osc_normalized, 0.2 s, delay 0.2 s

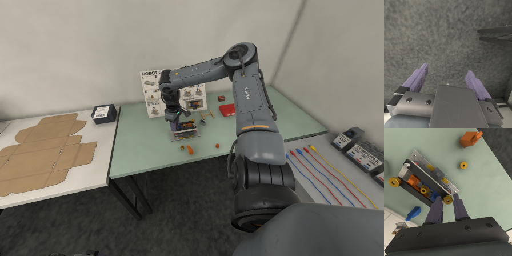R 322 -655 891, 0 0 -100, 28 96 0, 27. L 488 -49 775, 0 0 -100, 0 -100 0, 94. Base. Head -84 44. Camera 169 -82 1448, 8 -72 -69, -99 -10 0

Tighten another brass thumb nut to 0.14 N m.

[0.000, 0.000, 0.000, 0.000, 0.000, 0.000, 0.99, 0.000, 0.000, 0.000, 0.000, 0.000, 0.000, -1.00, 0.000, 0.000, 0.000, 0.000, 0.000]
